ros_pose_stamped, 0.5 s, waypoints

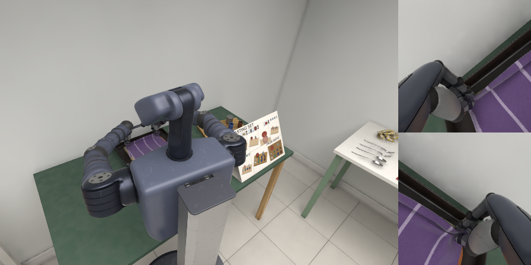R 760 -164 848, 3 0 -100, 99 16 3, 0, tips 15 32 124, 23 43 123, 6 44 124, -10 43 56, -22 42 51. L 731 29 849, 2 0 -100, -100 -6 -2, 0, tips 18 -35 123, 24 -47 125, 5 -40 122, -10 -43 56, -22 -42 51. Base. Camera -401 223 1760, 68 -43 -59, -49 -87 7
right_pose: {position: {x: 0.7605, y: -0.1638, z: 0.8477}, orientation: {x: 0.647, y: 0.762, z: 0.013, w: 0.012}}
right_gripper: {position: 0.0000}
right_thumb: {thumb_x: 0.0151, thumb_y: 0.0319, thumb_z: 0.1235}
right_index: {index_x: 0.0232, index_y: 0.0435, index_z: 0.1233}
right_middle: {middle_x: 0.0057, middle_y: 0.0438, middle_z: 0.1236}
right_ring: {ring_x: -0.0100, ring_y: 0.0427, ring_z: 0.0559}
right_little: {little_x: -0.0217, little_y: 0.0417, little_z: 0.0510}
left_pose: {position: {x: 0.7311, y: 0.0290, z: 0.8488}, orientation: {x: -0.728, y: 0.686, z: -0.005, w: 0.006}}
left_gripper: {position: 0.0000}
left_thumb: {thumb_x: 0.0179, thumb_y: -0.0351, thumb_z: 0.1231}
left_index: {index_x: 0.0241, index_y: -0.0469, index_z: 0.1246}
left_middle: {middle_x: 0.0053, middle_y: -0.0404, middle_z: 0.1216}
left_ring: {ring_x: -0.0100, ring_y: -0.0426, ring_z: 0.0560}
left_little: {little_x: -0.0218, little_y: -0.0421, little_z: 0.0511}
base: {forward: 0.0000, left: 0.0000, turn_left: 0.000}

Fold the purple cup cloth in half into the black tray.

right_pose: {position: {x: 0.7615, y: -0.1638, z: 0.8464}, orientation: {x: 0.647, y: 0.762, z: 0.013, w: 0.013}}
right_thumb: {thumb_x: 0.0191, thumb_y: 0.0669, thumb_z: 0.1085}
right_index: {index_x: 0.0182, index_y: 0.0315, index_z: 0.1173}
right_middle: {middle_x: 0.0037, middle_y: 0.0318, middle_z: 0.1156}
right_ring: {ring_x: -0.0101, ring_y: 0.0430, ring_z: 0.0557}
right_little: {little_x: -0.0210, little_y: 0.0408, little_z: 0.0518}
left_pose: {position: {x: 0.7322, y: 0.0294, z: 0.8475}, orientation: {x: -0.728, y: 0.686, z: -0.006, w: 0.007}}
left_thumb: {thumb_x: 0.0199, thumb_y: -0.0661, thumb_z: 0.1091}
left_index: {index_x: 0.0181, index_y: -0.0319, index_z: 0.1166}
left_middle: {middle_x: 0.0043, middle_y: -0.0324, middle_z: 0.1156}
left_ring: {ring_x: -0.0101, ring_y: -0.0429, ring_z: 0.0559}
left_little: {little_x: -0.0211, little_y: -0.0413, little_z: 0.0517}
